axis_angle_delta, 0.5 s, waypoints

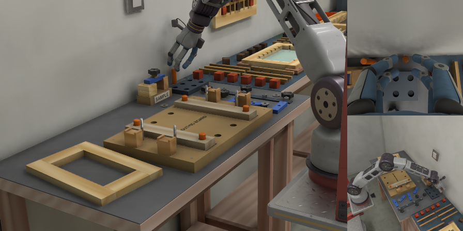R 1014 -328 49, 49 0 -87, 0 -100 0, 29, tips 18 -22 147, 18 23 146, -18 22 147, -18 -22 146. Base. Camera -60 1215 531, 55 -77 -34, -82 -57 -5

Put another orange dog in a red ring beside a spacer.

position: 0.1 -0.2 -2.9; rotation: -0.72 -0.69 0.11 0.3; gripper: 2.9; thumb: 0.0 0.2 0.0; index: 0.0 -0.2 0.0; middle: 0.0 -0.2 0.0; ring: 0.0 0.1 0.1
base: 0.0 0.0 0.0
